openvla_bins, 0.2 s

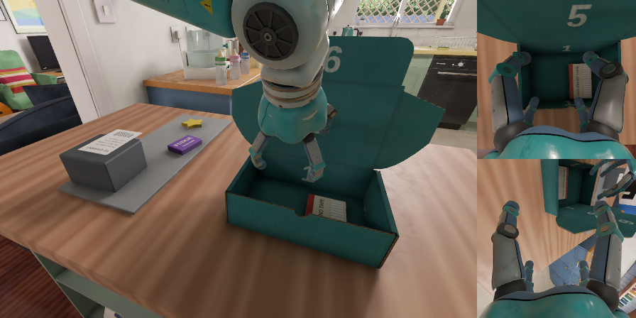R 383 -68 279, -62 51 59, -24 -84 48, 126, tips 0 -73 123, 73 0 123, 0 73 123, -73 0 123. L 85 -20 348, 22 45 87, 88 -48 2, 99, tips 0 57 123, 56 0 124, 0 -55 124, -56 0 124. Base. Head 20 31. Camera 1151, 0 -85 -52

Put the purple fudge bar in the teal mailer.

128 128 128 128 128 128 255 128 128 128 128 128 128 128 128 128 128 128 128 85 135 128 125 130 130 208 128 128 128 128 128 128 128 128 128 128 128 128 128 128 128 128 128
